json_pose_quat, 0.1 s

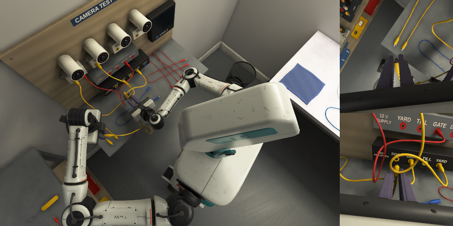R 559 -49 104, 92 -18 -35, -19 -98 0, 13. L 482 193 197, 0 0 -100, 56 -83 0, 12. Base. Camera 149 198 1038, 16 -30 -94, -82 -57 4
{"right": {"position": [0.559, -0.049, 0.104], "rotation": [0.056, 0.816, -0.080, 0.569], "gripper": 0.013}, "left": {"position": [0.482, 0.193, 0.197], "rotation": [0.000, 0.956, 0.294, 0.002], "gripper": 0.012}, "base": [0.000, 0.000, 0.000]}

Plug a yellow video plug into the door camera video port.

{"right": {"position": [0.588, -0.054, 0.092], "rotation": [0.054, 0.816, -0.078, 0.570], "gripper": 0.000}, "left": {"position": [0.482, 0.194, 0.197], "rotation": [0.000, 0.956, 0.294, 0.001], "gripper": 0.000}}
